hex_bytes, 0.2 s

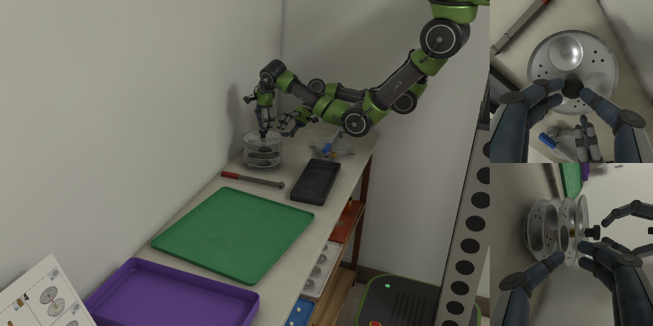R 166 849 1988, -69 26 -67, -19 -97 -18, 16, tips 0 -17 146, 12 16 146, -12 16 147. L 84 797 1909, 1 100 -1, -41 1 91, 20, tips 0 19 146, 12 -17 147, -12 -18 147. Base. Camera 964, 1 45 89, 100 -2 0

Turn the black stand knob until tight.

7FD7FE7FD800800800DEE8008008008008008008008008008088058557EF80C6A0D7E800800800800800800800800800800800800
